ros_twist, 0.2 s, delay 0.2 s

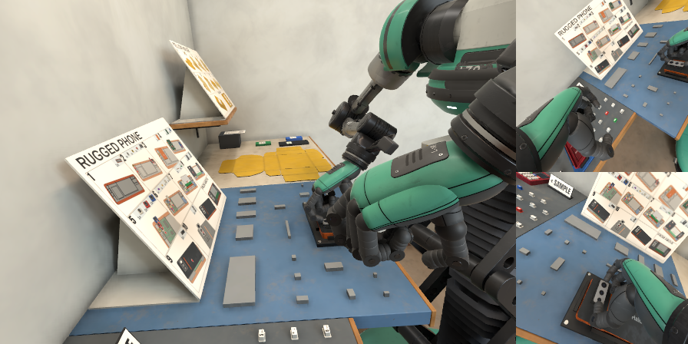R 330 -89 33, 4 18 -98, 96 -27 -1, 25, tips 16 19 107, 16 74 108, 6 44 67, -10 41 59, -21 41 53. L 427 199 166, -11 -12 -99, -75 66 0, 36, tips 15 -12 112, 15 -82 113, 7 -43 75, -10 -40 66, -21 -39 60. Base. Camera 604 399 349, -22 -92 -32, -96 25 -8

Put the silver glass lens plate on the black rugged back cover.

right_twist: {linear: {x: -0.001, y: -0.004, z: -0.024}, angular: {x: -0.04, y: -0.02, z: 0.02}}
right_gripper: {position: 0.010}
right_thumb: {thumb_x: 0.000, thumb_y: 0.000, thumb_z: 0.000}
right_index: {index_x: 0.000, index_y: 0.000, index_z: 0.000}
right_middle: {middle_x: 0.000, middle_y: 0.000, middle_z: 0.000}
right_ring: {ring_x: 0.000, ring_y: 0.000, ring_z: 0.000}
right_little: {little_x: 0.000, little_y: 0.000, little_z: 0.000}
left_twist: {linear: {x: 0.000, y: 0.000, z: 0.000}, angular: {x: 0.00, y: 0.00, z: 0.00}}
left_gripper: {position: 0.036}
left_thumb: {thumb_x: 0.000, thumb_y: 0.000, thumb_z: 0.000}
left_index: {index_x: 0.000, index_y: 0.000, index_z: 0.000}
left_middle: {middle_x: 0.000, middle_y: 0.000, middle_z: 0.000}
left_ring: {ring_x: 0.000, ring_y: 0.000, ring_z: 0.000}
left_little: {little_x: 0.000, little_y: 0.000, little_z: 0.000}
cmd_vel: {linear: {x: 0.000, y: 0.000}, angular: {z: 0.00}}
